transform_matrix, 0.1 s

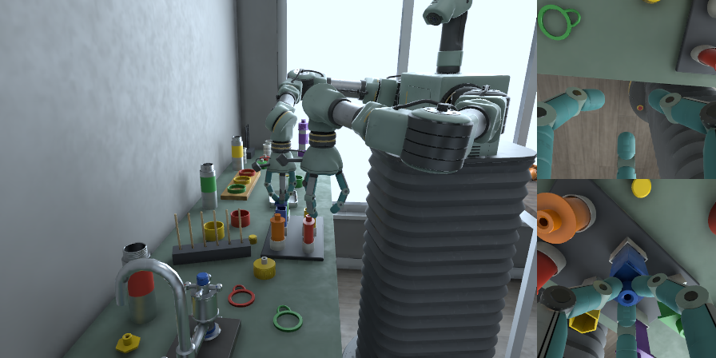R 492 -19 134, 1 0 -100, 3 -100 0, 12, tips 0 -13 146, 13 7 146, -13 8 146. L 418 250 210, 0 0 -100, 42 -91 0, 46, tips 0 31 146, 27 -16 146, -27 -16 146. Base. Camera 565 1055 546, -3 -95 -31, -100 4 -2
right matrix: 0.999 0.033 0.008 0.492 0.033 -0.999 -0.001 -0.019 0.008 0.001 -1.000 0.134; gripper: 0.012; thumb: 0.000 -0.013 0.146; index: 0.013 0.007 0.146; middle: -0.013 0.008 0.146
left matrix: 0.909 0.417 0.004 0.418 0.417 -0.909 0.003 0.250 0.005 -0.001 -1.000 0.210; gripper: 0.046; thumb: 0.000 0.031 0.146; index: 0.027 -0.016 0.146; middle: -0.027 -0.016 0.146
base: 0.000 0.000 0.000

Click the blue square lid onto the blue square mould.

right matrix: 1.000 0.015 -0.019 0.492 0.015 -1.000 0.005 -0.020 -0.019 -0.006 -1.000 0.134; gripper: 0.000; thumb: 0.000 -0.007 0.143; index: 0.004 0.002 0.141; middle: -0.004 0.003 0.142
left matrix: 0.909 0.417 0.004 0.419 0.417 -0.909 0.003 0.251 0.005 -0.002 -1.000 0.210
